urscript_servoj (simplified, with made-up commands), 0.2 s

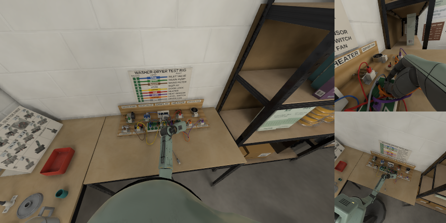R joints 18 12 86 -41 -56 104, 668 -303 873, 66 -15 -73, -15 -99 7, 0, tips 22 44 148, 25 72 150, 8 54 76, -13 51 67. Torso joints 685. Base. Head -17 46. Camera 105 -23 1667, 67 -20 -72, -29 -96 0
servoj([0.3200, 0.2089, 1.4979, -0.7124, -0.9731, 1.8192])
rq_move(254)
set_thumb([0.022, 0.044, 0.148])
set_index([0.025, 0.072, 0.150])
set_middle([0.008, 0.054, 0.076])
set_ring([-0.013, 0.051, 0.067])
set_torso([0.685])
set_base([0.000, 0.000, 0.0000])
set_head([-0.2960, 0.8001])

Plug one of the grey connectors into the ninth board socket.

servoj([0.3214, 0.2100, 1.4904, -0.7079, -0.9640, 1.8107])
rq_move(255)
set_thumb([0.020, 0.043, 0.147])
set_index([0.023, 0.069, 0.149])
set_middle([0.008, 0.052, 0.084])
set_ring([-0.013, 0.051, 0.075])
set_base([0.000, 0.000, -0.0001])
